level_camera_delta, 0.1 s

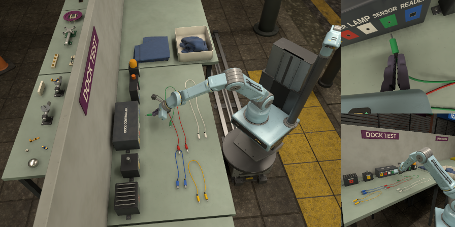R -154 1230 1014, -76 65 0, 0 0 100, 5. Base. Camera 1297, -4 77 63, 100 5 0

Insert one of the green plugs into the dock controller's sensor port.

R484501498500502500495 B500500500
